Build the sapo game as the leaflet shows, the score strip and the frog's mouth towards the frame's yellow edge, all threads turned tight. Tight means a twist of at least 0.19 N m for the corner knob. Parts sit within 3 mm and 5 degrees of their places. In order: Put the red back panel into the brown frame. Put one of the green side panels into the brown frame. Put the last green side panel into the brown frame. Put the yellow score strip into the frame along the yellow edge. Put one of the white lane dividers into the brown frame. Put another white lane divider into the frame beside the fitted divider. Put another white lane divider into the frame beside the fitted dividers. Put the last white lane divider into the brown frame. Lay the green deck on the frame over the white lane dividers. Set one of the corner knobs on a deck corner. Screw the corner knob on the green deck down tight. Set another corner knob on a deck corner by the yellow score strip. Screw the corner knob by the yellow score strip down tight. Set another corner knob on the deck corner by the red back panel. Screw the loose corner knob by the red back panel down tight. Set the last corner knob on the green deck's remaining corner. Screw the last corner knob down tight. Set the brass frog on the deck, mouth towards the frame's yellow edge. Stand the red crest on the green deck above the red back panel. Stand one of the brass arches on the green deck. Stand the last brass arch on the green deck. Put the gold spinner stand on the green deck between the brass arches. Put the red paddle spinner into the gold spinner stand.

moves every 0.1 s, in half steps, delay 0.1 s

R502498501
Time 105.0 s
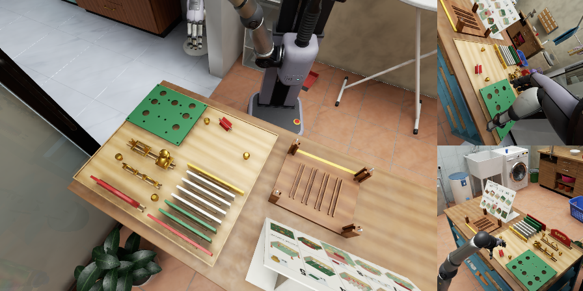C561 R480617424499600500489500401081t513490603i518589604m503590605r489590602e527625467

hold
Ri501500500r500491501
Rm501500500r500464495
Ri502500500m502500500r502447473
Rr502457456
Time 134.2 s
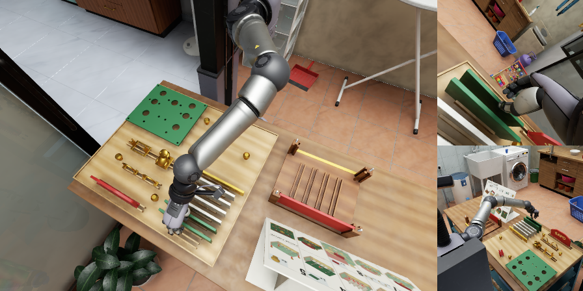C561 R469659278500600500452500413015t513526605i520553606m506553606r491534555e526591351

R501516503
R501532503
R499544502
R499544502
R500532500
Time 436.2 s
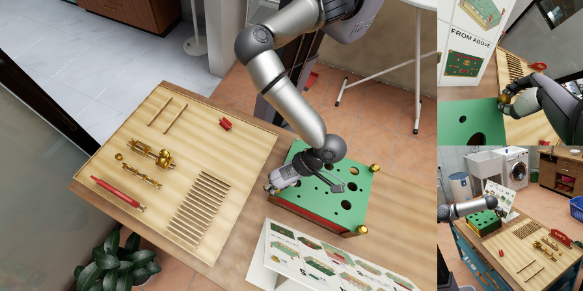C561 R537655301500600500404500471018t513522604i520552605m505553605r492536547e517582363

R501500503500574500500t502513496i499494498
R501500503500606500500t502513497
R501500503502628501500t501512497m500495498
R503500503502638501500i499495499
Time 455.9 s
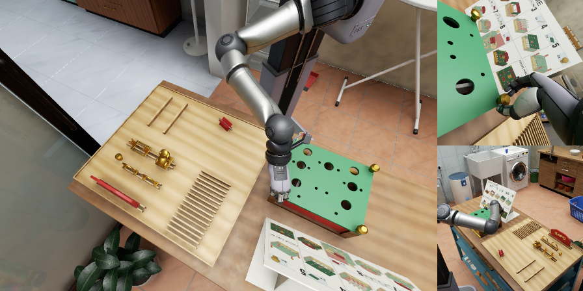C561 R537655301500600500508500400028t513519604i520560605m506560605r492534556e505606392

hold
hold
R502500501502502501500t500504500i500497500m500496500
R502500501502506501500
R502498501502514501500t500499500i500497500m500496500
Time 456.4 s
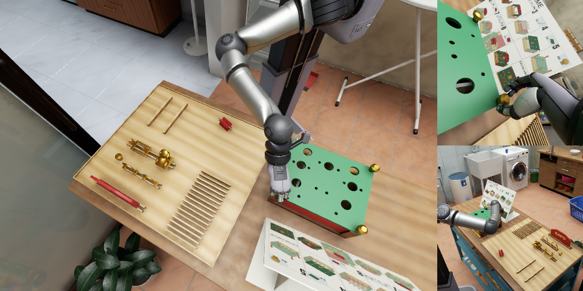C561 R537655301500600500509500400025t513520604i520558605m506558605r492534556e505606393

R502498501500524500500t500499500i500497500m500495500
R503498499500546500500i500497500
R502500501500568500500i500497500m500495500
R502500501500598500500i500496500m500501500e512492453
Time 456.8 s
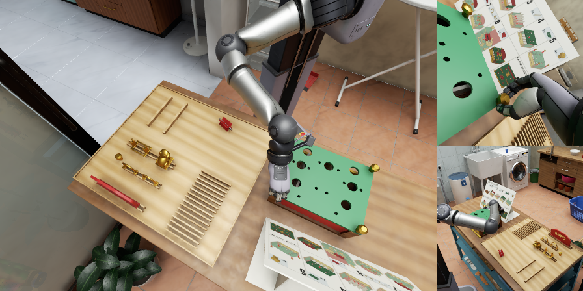C561 R537655301501600501493501400023t512519605i520555605m506554605r492534556e505606392

R501500503502620501500
R502500501501634503500t500503500i500501500m500497499
R499500502501640503500t501507499i500499499m499494498r500500499
R494498504500642504500t501511498i499497499m499491498r500500497
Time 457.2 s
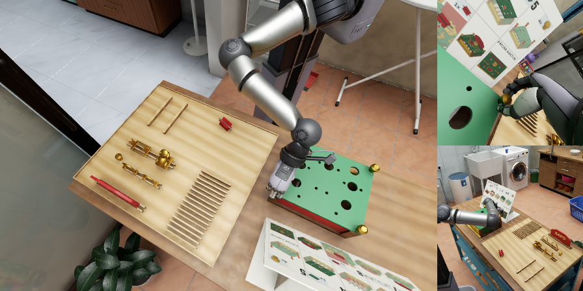C561 R538656300502600502437503422022t513521605i520554605m506556606r492534556e507603382

R489494506500642506500t501510497i499496499m499490497
R491492507500644506500i499496499
R495492507500646504500t499509498r500500498
R500494506499646502500t498511497m500496498r500500498
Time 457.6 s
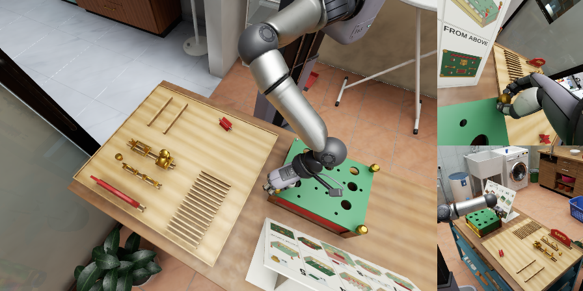C561 R536656301501600501401501486019t515520604i520552605m505552605r492534553e519580362

R504496506499646502500i500498500m500498499r500500498
R505496504500646500500r500500498
R507498505500644500500r500500498
R507498505501644498500t503514497r500500498
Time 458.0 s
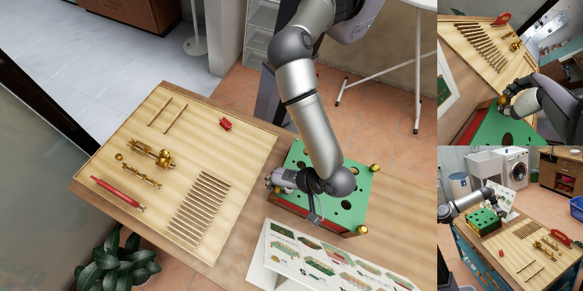C561 R536656301499600500420500560020t511520604i520551605m505552605r492534550e533575350

R505498504501644498500t503514497r500501498
R505498504501646498500
R505498504501646498500t503513497m500496499
R505496504498644499500i499498499r500501499
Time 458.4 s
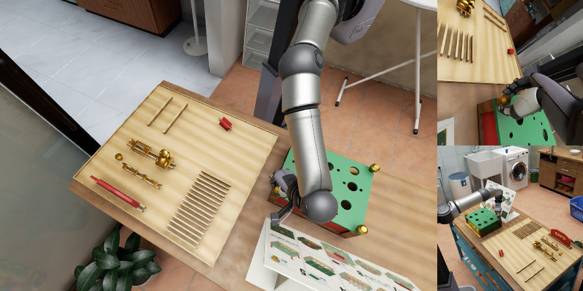C561 R537656301499600500485500599019t511521604i520552605m505553605r492535548e540582346

R503496503498644499500
R504496501498644499500
R502496501499646497500
R502496501499646497500
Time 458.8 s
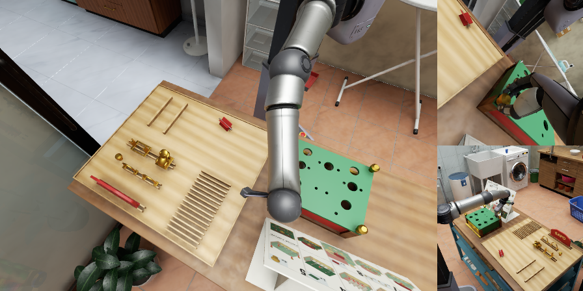C561 R537656301498600500557501582019t512521604i519553605m505553606r492536547e536586348

R502496501499648497500
R504496501499648497500
R504496501499646497500e387544630
R506496500499646497500t503510497i500495498r500501500
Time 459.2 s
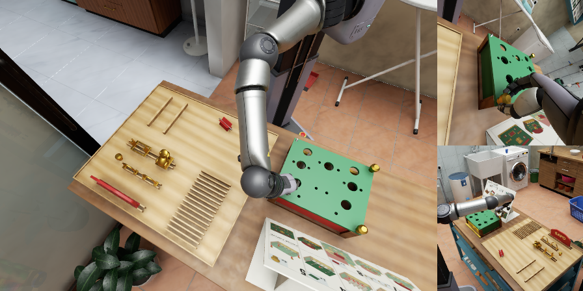C561 R537656301497600501598502518019t512523604i519554605m505554606r492536547e520585360

R505496498497646497500e426554630
R503494497497642497500
R501494498494636498500t504511498i499497500m500494498
R501492498494608498500
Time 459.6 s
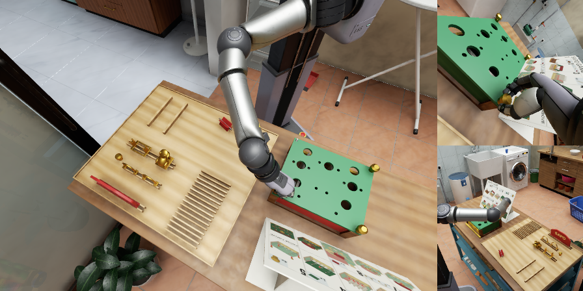C561 R537656301498600503584503445019t511522604i520552604m505554606r492536547e507593379

R503492499494568498500
R503494499
hold
hold
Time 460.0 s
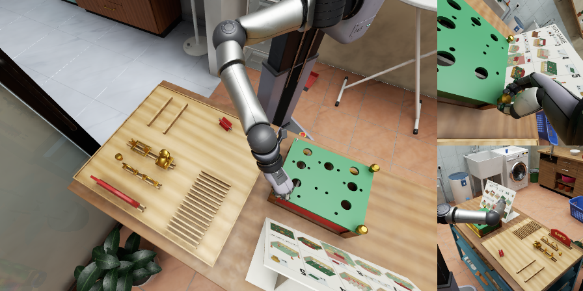C561 R537656301500600501558501418019t512522604i520553605m505554606r492537547e503593387

R502494501498502499500
Rt502507498i500498499m500496498
hold
R502496501500490500500t501503499i500499499m500498499
R504496501500474500500t499500500i499500500m500500501
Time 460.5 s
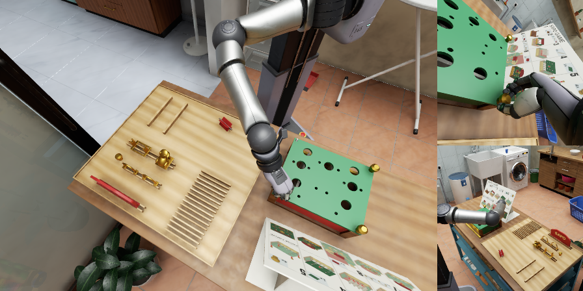C561 R537656301500600500557500418019t513522604i520553605m505554606r492537547e503593388

R504498501500442500500t500499500i500501500m500502500
R503498503500408500500t500497500i500503500m500503500
R501500503500380500500t500496500i500504500m500504499
R502498501498362499500t500497500
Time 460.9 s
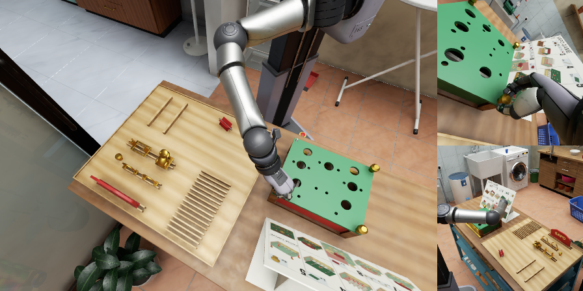C561 R537656301499600501575501433023t513520604i520555605m505556606r492537547e505594384

R502494501497354497500t500499500i500503500m500504499r500499502
R503492499495352496500t500501500m500502500r500498505e592446364
R501492498497350497500r500498506e612462367
R503494499497350497500m500499500r500499505
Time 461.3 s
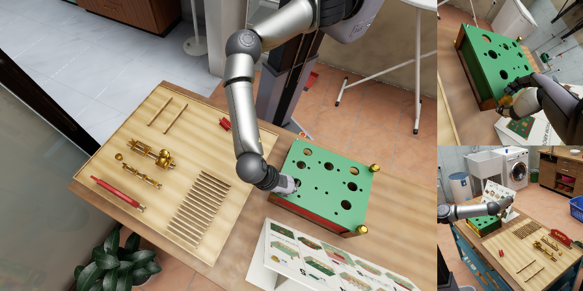C561 R537657302499600501600501502030t513518604i520559605m505561606r492535549e514587367

R504496500499350497500r500499503
R506500502501350498500r500500502
R505500504501350498500
R502500505502350501500r500500501
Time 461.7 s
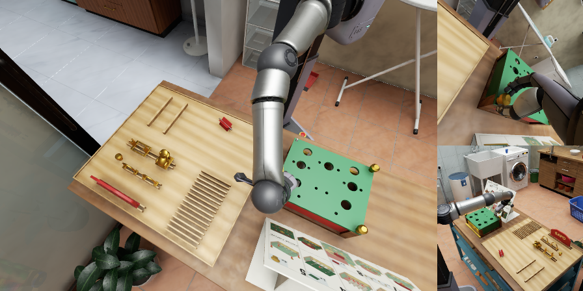C561 R537656301499600499568501573029t513518604i520559605m505560606r492534554e532586351

R500500504502350501500
R499500504500350500500
R497498501500350500500
R497498501500350500500
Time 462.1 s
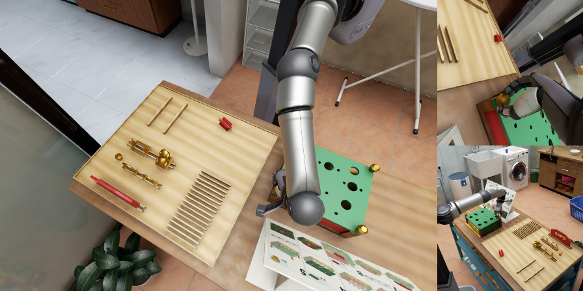C561 R537656301500600499495501600029t513519604i520559605m505560606r492534555e540584346

R499498502499350502500
R500498500500350500500
R502498501498350499500
R502498501498350499500
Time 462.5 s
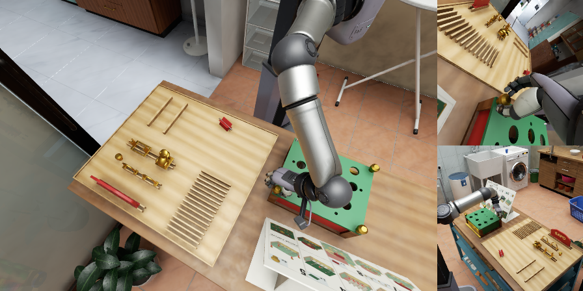C561 R536656301500600500424500565029t513518604i520559605m505560606r492534555e535577349

R504498501498350499500t499501500
R504498500498352499500
R511500500498354499500t499503500e389620615
R513500499498354499500e402656636
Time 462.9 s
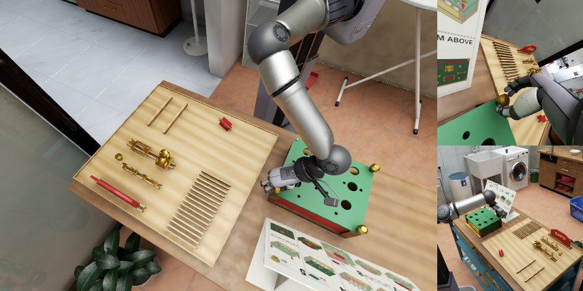C561 R536656301501600501400501491030t513517605i520559605m505560606r492534555e521578359

R509500499496354500500e427658643
R498494499495354502500t501500500
R493492502495354502500t500499500
R490492503494352504500m500499499
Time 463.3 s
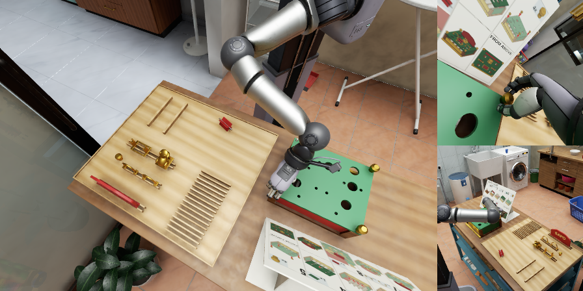C561 R538657301502600502437503423028t512520605i520559605m505560606r492534555e508600379

R493494502493372502500
R494494498493414502500
hold
R501496498497482501500
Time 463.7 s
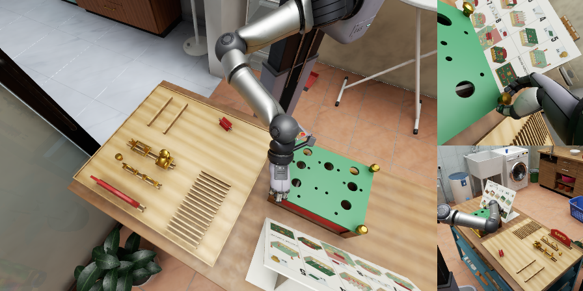C561 R537656301500600501502501400028t512519605i520559605m505559605r492534555e504605392

hold
hold
hold
hold
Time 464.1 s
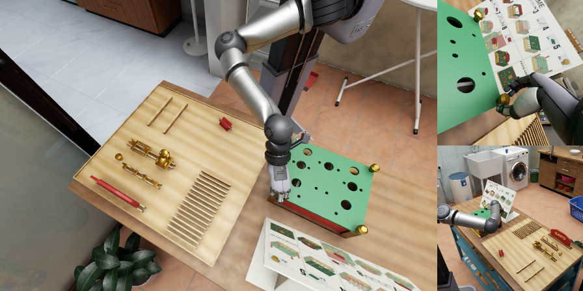C561 R537656301500600500509500400028t512519605i520559605m505559605r492534555e504604392

R502500501500504500500t500506500i500496501m500496501
R502500501500508500500
R502500501500514500500t500506500i500495500m500495500
R502500501500524500500t500500499i500493500m500494500e503510497
R502500501500544500500i500497499m500494499
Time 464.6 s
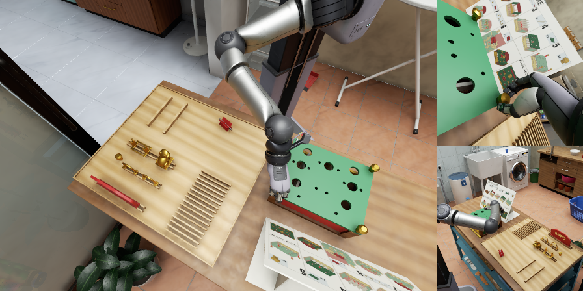C561 R537656301500600500506500400021t512522605i520556606m505556606r492534555e504604392

R502500501502568501500t501506499m500499499
R501500503502598501500t502512497i499497498m500498498r500500498
R501500503502620501500t502516497i499495499m500496498e520474426
R502500501500634500500t502514497m500494498r500500497
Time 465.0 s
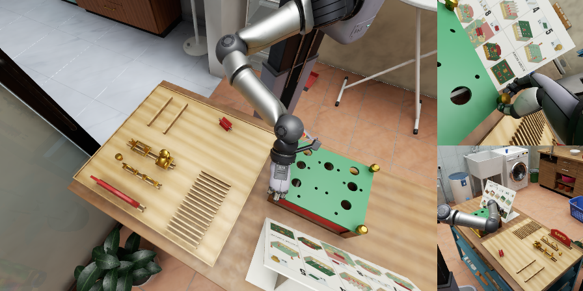C561 R537656301500600501476501403020t512523604i520554605m505555605r492534555e505605389

R500500500499642502500t502512497i499493498
R495500502500644504500m500492497r500500498
R492498503500646504500m500492497r500500498e590338361
R492498503500648504500
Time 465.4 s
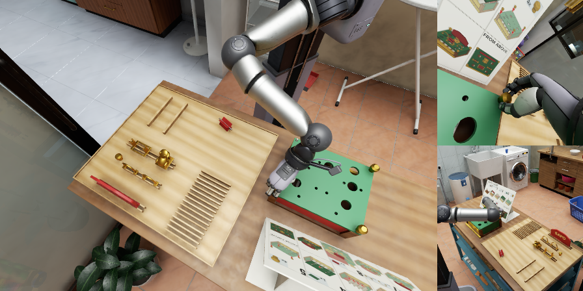C561 R537656301502600501418503443018t511525604i520554605m505556605r492534552e511593372

R496498505500648504500r500500498
R500500504501648503500i499495499m499496499r500500498
R502500505501646503500
R502500505502646501500
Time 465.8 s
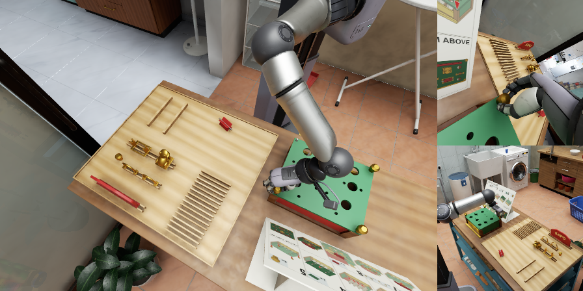C561 R536656301501600500402501517019t512521605i520552605m505553605r492534549e527576355

R504500506502644501500i499497499m500497499r500501499
R504500506500644500500
R504500506501644498500
R505500504501646498500t504515497r499501499
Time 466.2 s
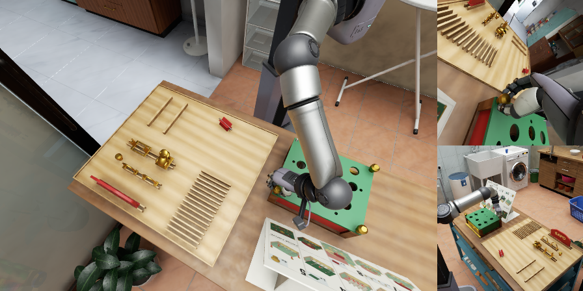C561 R537656301500600500442500581019t511521605i520552605m505553605r492535548e538578348

R503500503501646498500
R503500503501644498500
R503500503501644498500
R503500503501644498500
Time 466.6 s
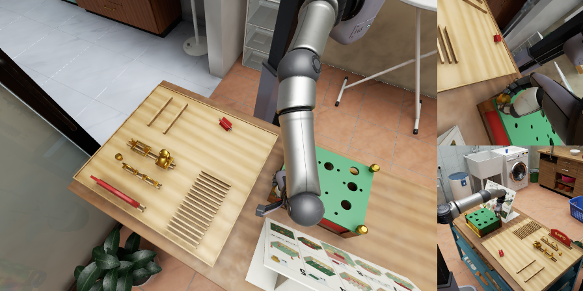C561 R537656301499600499515501599019t513522605i520553605m505553605r491536547e540585346

R501498503501646498500
R501498503501646498500
R504498501501646498500
R504498501501646498500
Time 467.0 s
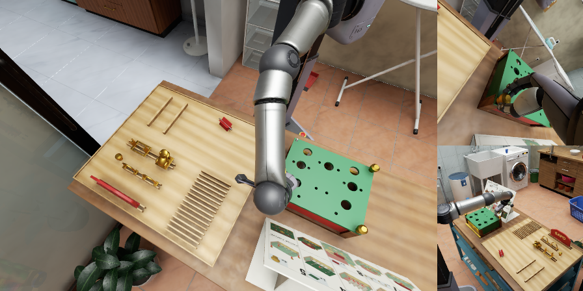C561 R537656301498600499579502561019t512523605i520554605m505554605r491536547e528585353

R506498502499646497500t502513496i499494498m500494497
R506500502499646497500e405560639
R504498500497646497500
R503496499497642497500
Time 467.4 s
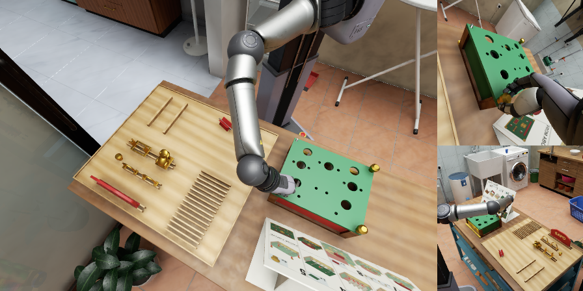C561 R537657301497600502599503488018t511523605i520553605m505555605r491536547e511590371

R501496498496634499500
R503496499494604498500
R503496499494564498500
hold
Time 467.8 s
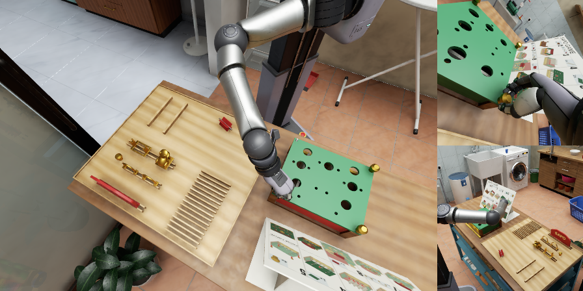C561 R537657301498600502567503426018t511524604i520553605m505555605r491536547e504594386

hold
R503496499498504499500t504513497m500494499
hold
hold
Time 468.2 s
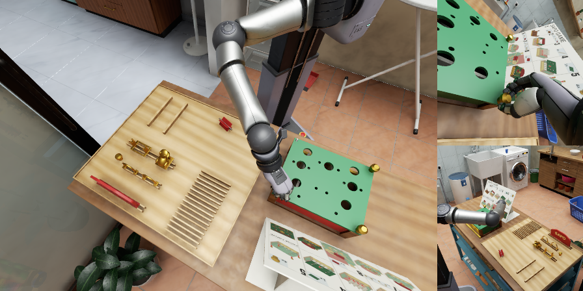C561 R537656301500600501557501418018t512523604i520554605m505555605r491536547e503594388

R502496501498484499500t503512497i499495499m500495498
R502498501500462500500t501505499i500498500m500498499
R504500501500428500500t499500500i500500499m500501500
R504500501500396500500t499498500i500501500m500502500
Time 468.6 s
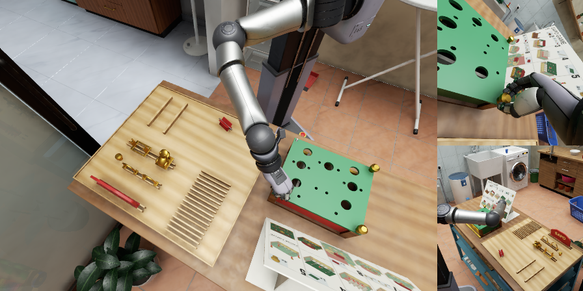C561 R537656301500600500562501422019t513523605i520554605m505555605r491536547e504594387

R504500501498372499500t499497500i500503500m500503500
R502496501497360497500t499496500i500504500m500503500
R502492501497354497500
R501490498497354497500t500499500m500502500r500499503
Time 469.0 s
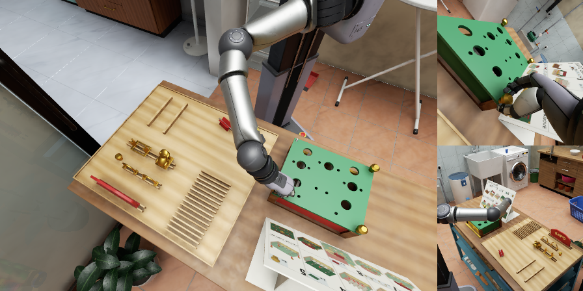C561 R537657302499600502595502470025t512520605i520557605m505558605r491536547e509592376

R503492499497352497500r501498505e617464370
R505494498497352497500r501498505
R506498500499352497500t501500500r500499505
R507502503501352498500
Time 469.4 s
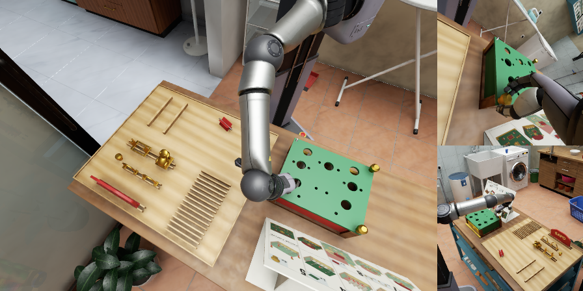C561 R536656301499600499588501547028t512519605i520559605m505560606r492534552e525584356

R505502504501352498500
R502502505502352501500
R500500504502352501500r500500501
R499498504499352502500i500501501
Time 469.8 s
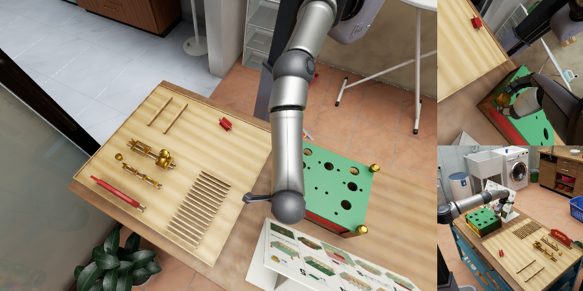C561 R537656301500600499529501596028t513519605i520559605m505560606r491533555e539586347

R499498502500352500500
R499496502500352500500
R499496502500352500500
R499496502500352500500
